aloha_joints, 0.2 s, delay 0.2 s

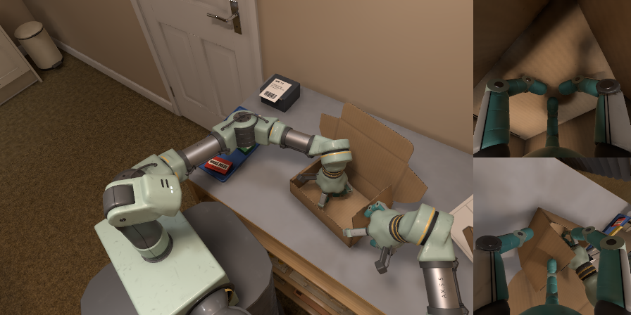R joints 80 54 -63 108 -104 103 110, 462 -195 129, 1 50 -87, -3 87 50, 68, tips 0 -42 144, 36 21 144, -37 20 144. L joints 82 7 -84 78 -137 114 112, 530 -21 -3, 1 0 -100, 17 99 0, 21, tips 0 20 127, 16 -8 127, -16 -8 127. Torso joints 243. Base. Camera 62 -367 978, 27 55 -79, 79 -59 -14
[1.433, 0.123, -1.459, 1.353, -2.386, 1.988, 1.962, 0.15, 0.000, 0.020, 0.127, 0.016, -0.008, 0.127, -0.016, -0.008, 0.127, 1.399, 0.950, -1.103, 1.877, -1.823, 1.795, 1.923, 0.48, 0.000, -0.042, 0.144, 0.036, 0.021, 0.144, -0.037, 0.020, 0.144, 0.243, 0.000, 0.000, 0.000]

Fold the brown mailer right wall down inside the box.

[1.408, 0.120, -1.468, 1.337, -2.390, 1.970, 1.957, 0.24, 0.000, 0.025, 0.131, 0.021, -0.012, 0.132, -0.022, -0.012, 0.132, 1.232, 1.052, -1.117, 2.310, -2.294, 1.470, 2.345, 0.48, 0.000, -0.042, 0.144, 0.036, 0.021, 0.144, -0.036, 0.022, 0.145, 0.242, 0.000, 0.000, 0.000]
